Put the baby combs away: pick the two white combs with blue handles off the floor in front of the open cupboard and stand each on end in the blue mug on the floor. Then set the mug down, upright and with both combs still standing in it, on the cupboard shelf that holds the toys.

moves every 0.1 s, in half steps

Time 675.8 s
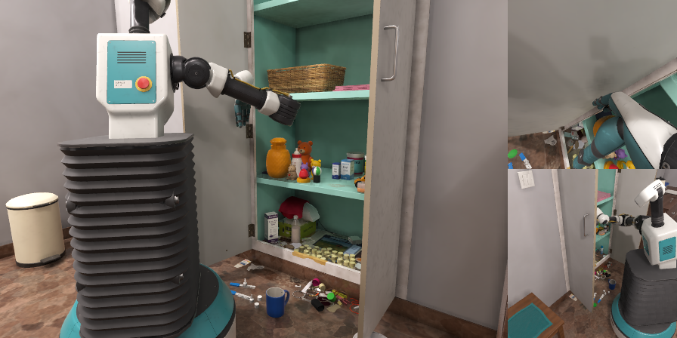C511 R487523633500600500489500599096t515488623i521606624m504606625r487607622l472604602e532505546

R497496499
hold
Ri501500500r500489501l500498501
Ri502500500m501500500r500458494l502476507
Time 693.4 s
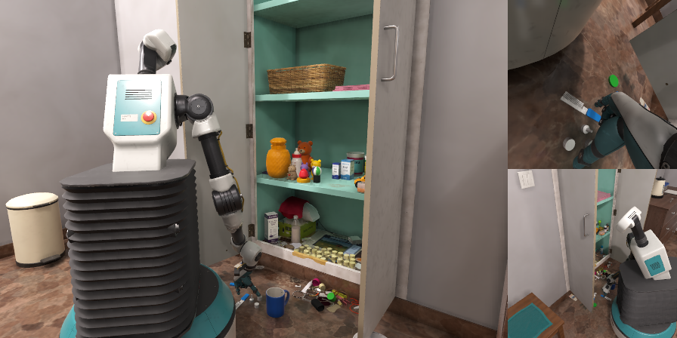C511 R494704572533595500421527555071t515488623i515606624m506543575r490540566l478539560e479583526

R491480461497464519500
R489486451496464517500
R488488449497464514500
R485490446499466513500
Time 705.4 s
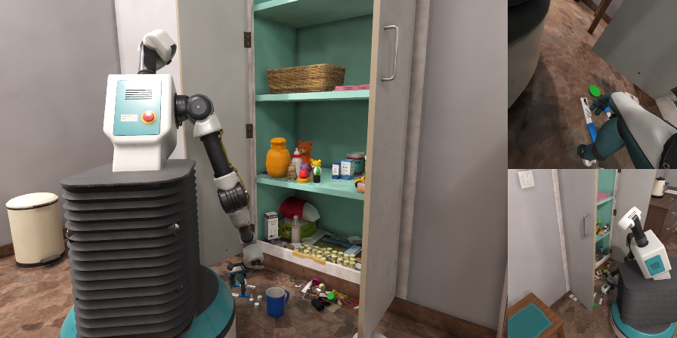C511 R484702579499600499445501583064t515507625i523587626m506585626r490540566l478539560e484582530

R517490515509552505500t500513500i500489500m500488500
R516490518509554505500t500510500i500489500m500495500
R516492518507554506500t500502500i500495500m500495500
R514496520504554505500t500502500i500496500
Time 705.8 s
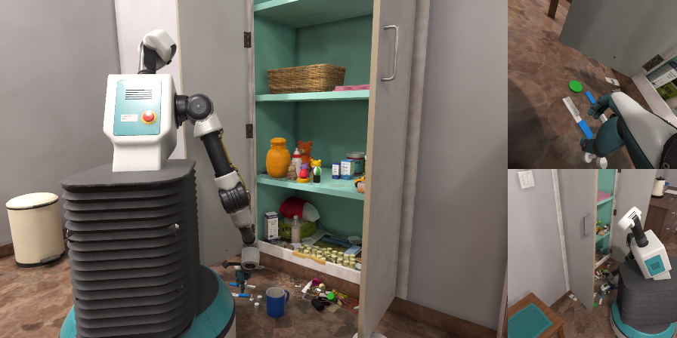C511 R487702582496600504479495598043t515518625i523576626m506576626r490540566l478539560e485581527

R513500521501554504500t500506499i500496499m500494499r500500499l501500499
R511502523501552502500t500502500i500498500m500499500
R511504522496550500500
R510506520493546498500i500501500
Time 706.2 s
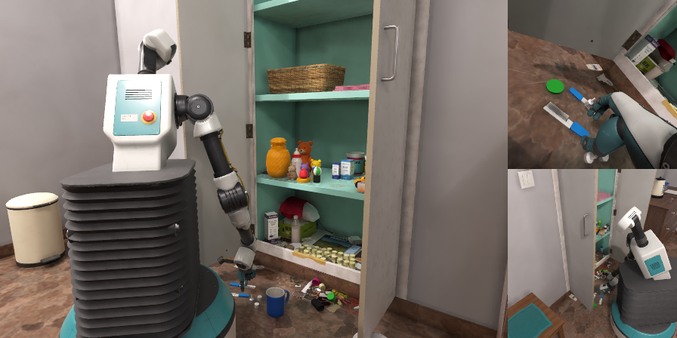C511 R489703586497600504514496599039t515520624i524574626m506574626r490540566l479539559e484582529

R507506519493542498500t500499500
R505506513491536499500
R501506508490532502500
R500502506492520501500
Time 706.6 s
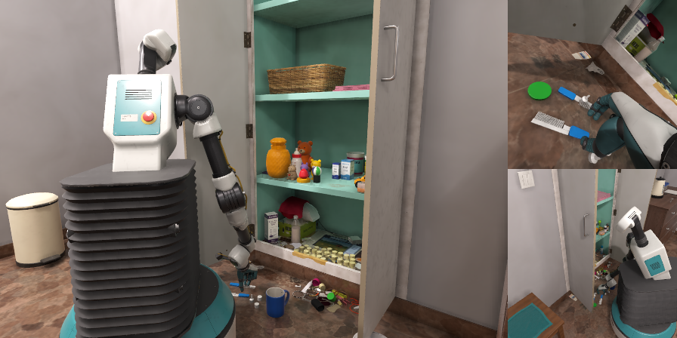C511 R490705589497600499537502593039t515520624i523574625m506574626r490540566l479539559e482583533

R499500503
R499498503500502500500
hold
hold
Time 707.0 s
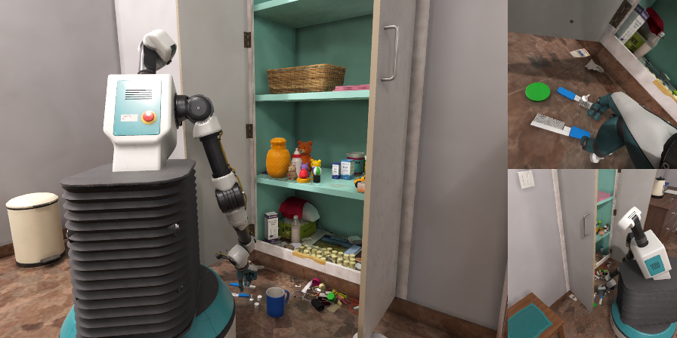C511 R490705589496600498539503592039t515519624i523574625m506574626r490540566l479539559e481583534

hold
R500510496496504500500
R499524492491508499500
R495530493489510500500
